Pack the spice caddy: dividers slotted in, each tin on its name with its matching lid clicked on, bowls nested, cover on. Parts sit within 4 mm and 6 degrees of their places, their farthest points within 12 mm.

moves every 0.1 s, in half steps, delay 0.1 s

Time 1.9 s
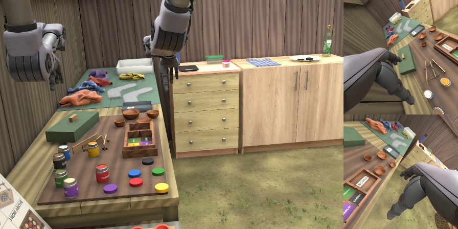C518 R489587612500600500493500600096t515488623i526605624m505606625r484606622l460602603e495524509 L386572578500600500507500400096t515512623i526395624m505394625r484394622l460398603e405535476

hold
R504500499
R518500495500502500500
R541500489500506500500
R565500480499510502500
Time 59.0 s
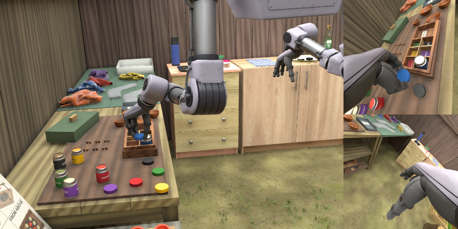C518 R620589631500600500470500595096t515488623i526605624m505606625r484606622l460602603e649562533 L465618564500600499576499435036t515479624i523428625m505428625r488458557l473461552e520564478

L511504572r500499499l500499499
L507512540
L504512514
hold
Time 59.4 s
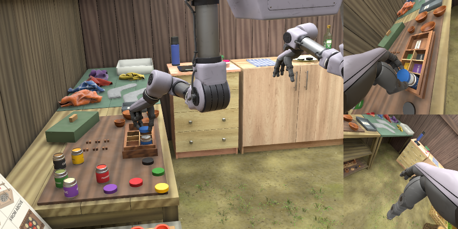C518 R620589631500600500470500595096t515488623i526605624m505606625r484606622l460602603e649562533 L467620577500600499576499435036t515479624i523428625m505428625r488457556l472460551e522565489

L500502500501500498500
hold
hold
hold
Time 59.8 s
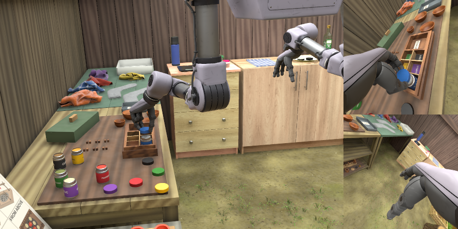C518 R620589631500600500470500595096t515488623i526605624m505606625r484606622l460602603e649562533 L467620577501600500576499435036t515479624i523428625m505428625r488457556l472460551e522565489

L498508499
L499516498
L501520498
L500518500501500502500
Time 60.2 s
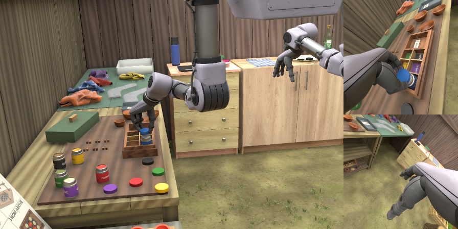C518 R620589631500600500470500595096t515488623i526605624m505606625r484606622l460602603e649562533 L467622577501600499576499435036t515479624i523428625m505428625r488457556l472460551e522565489

L500516500
L500514500
L500514500
L500512500
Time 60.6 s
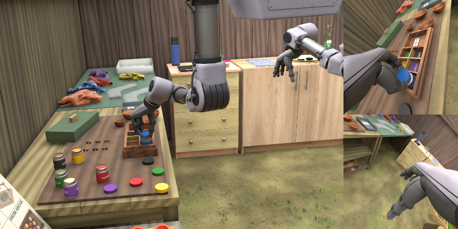C518 R620589631500600500470500595096t515488623i526605624m505606625r484606622l460602603e649562533 L467625577500600500576500435036t515479624i523428625m505428625r488457556l472460551e522565489

L501514498
L503516497
L504518495
L506522494
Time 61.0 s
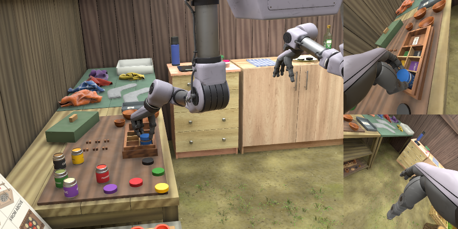C518 R620589631500600500470500595096t515488623i526605624m505606625r484606622l460602603e649562533 L467627577499600500576501435036t515479624i523429625m505428625r488457556l472460551e522565489

L507522492
L507522492
hold
hold
L504508495
